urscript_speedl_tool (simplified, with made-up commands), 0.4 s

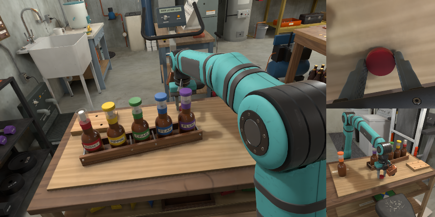R 48 518 768, 0 100 0, -100 0 -7, 41. Camera 553, -5 56 83, 100 8 0

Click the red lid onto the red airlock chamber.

speedl(in_tool([0.028, 0.049, -0.167, 0.00, 0.00, -0.09]), a=5)
rq_move(182)
